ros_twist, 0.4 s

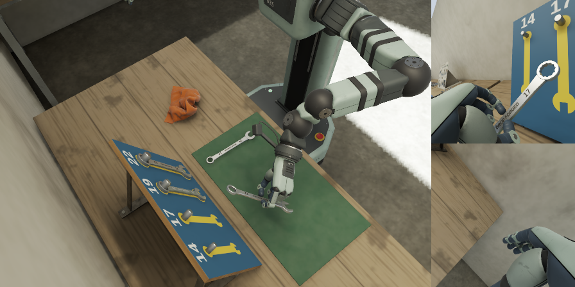R 487 -220 230, 0 0 -100, 100 0 0, 81, tips 13 -10 103, 18 89 104, 3 90 105, -11 90 102. L 592 476 108, 64 -3 -77, -43 -84 -32, 4, tips 15 -28 90, 16 -53 91, 5 -37 54, -8 -32 50. Base. Camera 846 706 918, -28 -45 -85, -81 58 -4

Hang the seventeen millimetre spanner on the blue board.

right_twist: {linear: {x: 0.000, y: -0.001, z: 0.000}, angular: {x: 0.00, y: 0.00, z: 0.00}}
right_gripper: {position: 0.081}
right_thumb: {thumb_x: 0.000, thumb_y: 0.000, thumb_z: 0.000}
right_index: {index_x: 0.000, index_y: 0.000, index_z: 0.000}
right_middle: {middle_x: 0.000, middle_y: 0.000, middle_z: 0.000}
right_ring: {ring_x: 0.000, ring_y: 0.000, ring_z: 0.000}
left_twist: {linear: {x: 0.114, y: -0.035, z: 0.060}, angular: {x: -0.67, y: -0.55, z: 0.58}}
left_gripper: {position: 0.000}
left_thumb: {thumb_x: 0.000, thumb_y: 0.000, thumb_z: 0.000}
left_index: {index_x: 0.000, index_y: 0.000, index_z: 0.000}
left_middle: {middle_x: 0.000, middle_y: 0.000, middle_z: 0.000}
left_ring: {ring_x: 0.000, ring_y: 0.000, ring_z: 0.000}
cmd_vel: {linear: {x: 0.000, y: 0.000}, angular: {z: 0.000}}
